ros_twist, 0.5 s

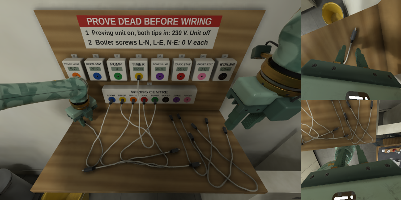R 343 -206 366, 14 2 -99, 8 -100 -1, 32. L 556 301 136, 12 16 -98, 83 -56 0, 31. Base. Head 0 39. Camera 148 0 595, 78 0 -63, 0 -100 0

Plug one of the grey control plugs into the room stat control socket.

right_twist: {linear: {x: 0.000, y: 0.000, z: 0.000}, angular: {x: 0.00, y: 0.00, z: 0.00}}
right_gripper: {position: 0.032}
left_twist: {linear: {x: 0.025, y: 0.042, z: 0.002}, angular: {x: 0.35, y: -0.25, z: -0.11}}
left_gripper: {position: 0.031}
cmd_vel: {linear: {x: 0.000, y: 0.000}, angular: {z: 0.000}}
head: {pan: 0.00, tilt: 0.00}
